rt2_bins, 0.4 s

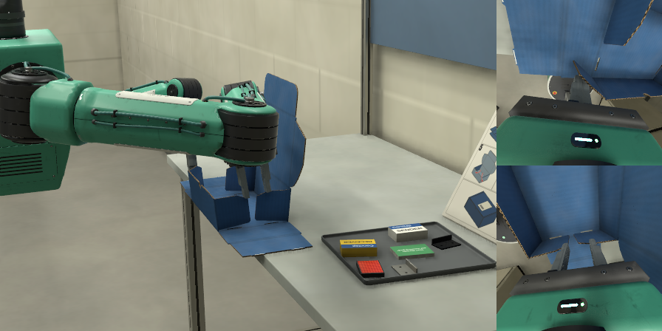R 541 -94 87, 15 1 -99, 99 3 15, 40. L 468 201 55, -1 -28 -96, 0 -96 28, 0. Base. Camera 34 -1687 602, 28 92 -27, 95 -30 -3

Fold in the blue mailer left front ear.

0 128 128 128 128 128 128 159 142 78 128 128 128 128 255 128 128 128
